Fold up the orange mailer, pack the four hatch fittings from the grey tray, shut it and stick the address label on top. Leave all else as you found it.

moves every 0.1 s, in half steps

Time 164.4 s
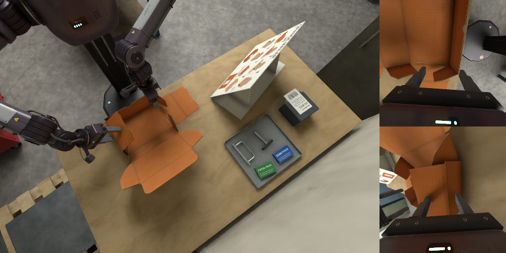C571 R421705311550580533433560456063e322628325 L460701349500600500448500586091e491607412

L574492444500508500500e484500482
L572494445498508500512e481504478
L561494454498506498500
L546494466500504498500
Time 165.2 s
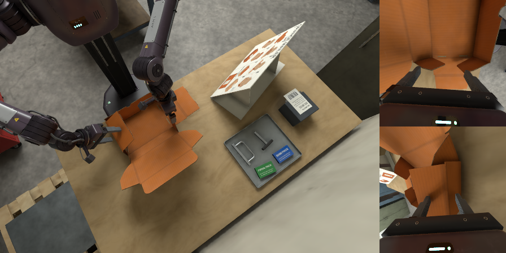C571 R421705311550580533433560456063e322628325 L477700336501600501453500588110e487607407

hold
hold
L497510508
L496520517
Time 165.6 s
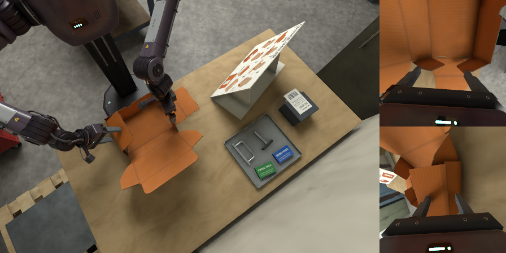C571 R421705311550580533433560456063e322628325 L477701337501600500454500589110e487608408

L495520523502500502500
L491514525504500503500
L487510526502502500500
L487514528498504498493
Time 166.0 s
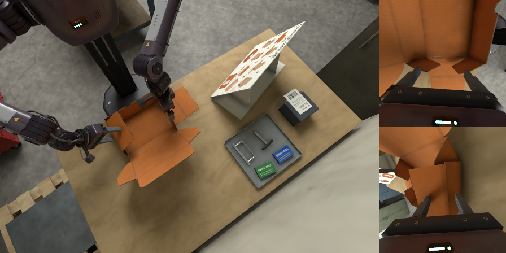C571 R421705311550580533433560456063e322628325 L474703341501600500454501589110e490608410

L491516523496504497500
L494518517493502495479
L495516511496502499500
L497514510502504500474
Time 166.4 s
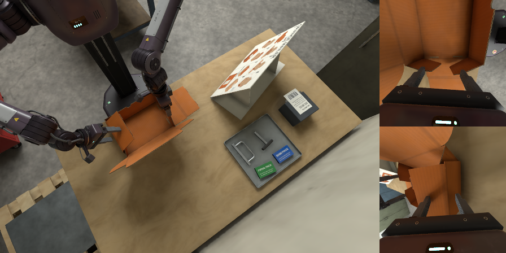C571 R421705311550580533433559456063e322628325 L473705344504600495456507590082e493609413

L497512508502506500500
L497510508502508502487
L497514510504508503500
L497512508506508503487
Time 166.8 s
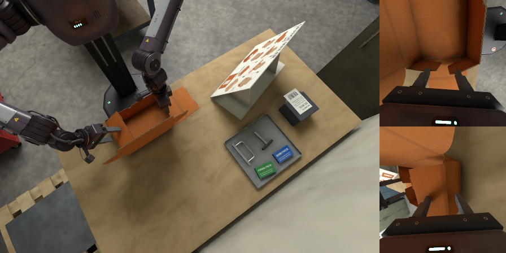C571 R421705311550581533433559456063e322628325 L472707345503600497461504592056e493609413

L497514508506508503500
L499510506504506503491
R505504505495498507500 L499510506504504503500
R511510507492498513500
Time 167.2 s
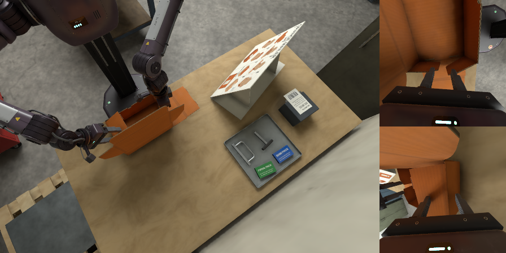C571 R421706311547583531431556454063e323628325 L472708345501600500465500593041e492610412

R513518508487498522500 L500506504
R513522508481498527492
R509524507480500531500e563476490
R502528504478500533485
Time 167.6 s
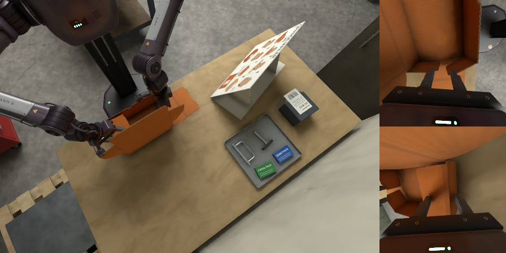C571 R423711312529594519422535448055e333624323 L472708345501600500465500594041e492610412

R500528502478500533500
R498530502480500531494
R498536500481500529492
R498538502483500524500
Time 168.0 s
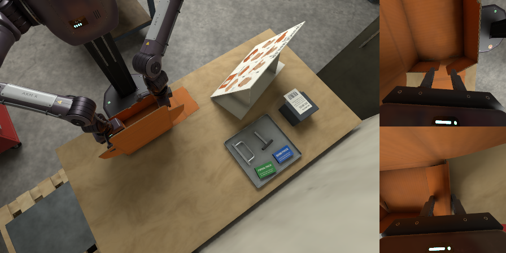C571 R422717311506600504417507444041e348621323 L472708345501600500465500594040e492610411

R498538502488500518500
R498534500491500511484
R494524499497500506500
R494516501500500500490
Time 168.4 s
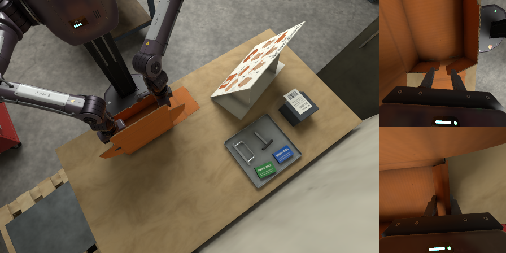C571 R422721310500600499417499444028e355623324 L472708345501600500465501594040e492610411

R490516497500500500490
R487516496500500502490
R485516494500500502490
R483516494499500504490
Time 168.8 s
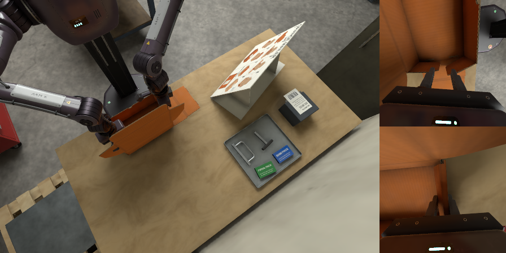C571 R421721310502600501418502443022e352623323 L472708346501600500465500594041e492610411

R485516494499502506490
R485516496497502506490
R487516496497500506490
R488516498499500506490 L498504500500502500500
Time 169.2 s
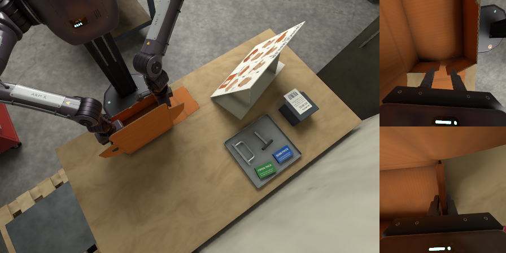C571 R420721310502600500418502443015e352623323 L472708346501600500465500594040e492610411

R490516497499502504491
R492516499499502504493
R494514501499500504495
R494512501500500502495e508500501
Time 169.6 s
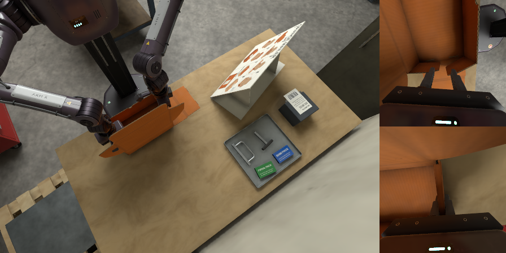C571 R420721309500600499417500444009e353623323 L472708346501600500466500594041e492610411

R494512501500500502495
L500504502500498500496
L509502505500490500500
L517500510500480500489
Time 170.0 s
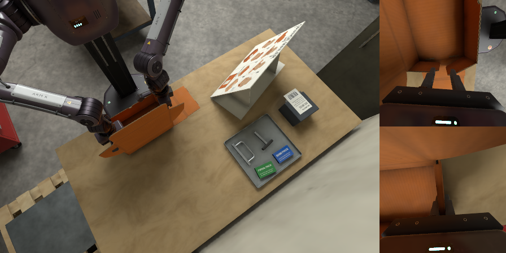C571 R420721309500600499417500444009e353622324 L473708346501600500461500592031e492610412

L524498513500472500500e509500511
L524498513500472500500
L518514512500480500500
L505532505500488500490
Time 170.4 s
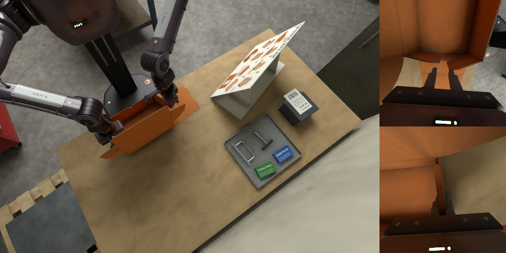C571 R420721309500600499417500444009e353622324 L478710349500600500445500584022e495611415

L487538496
L470538484502498500506
L453538476
L442536475502502500526
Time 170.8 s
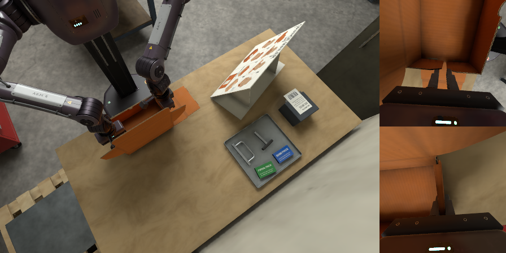C571 R420721309500600499418500443009e353622323 L472711342500600499443501582023e492613410

L443538481
R496512500 L452538488504500500535
L463536497
L473536507503502496530
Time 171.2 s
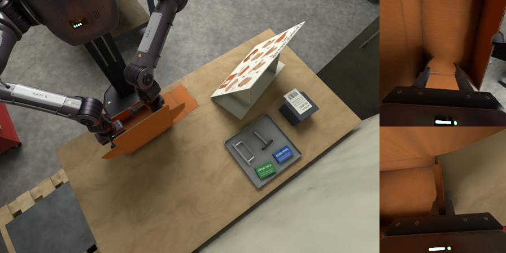C571 R420721309500600499418500442009e353622324 L463711336498600499443499582069e486615403

L483536508e482510482
L490534513503502494524e486512486
L491506495e491506491
L493500495498502498511e491500493
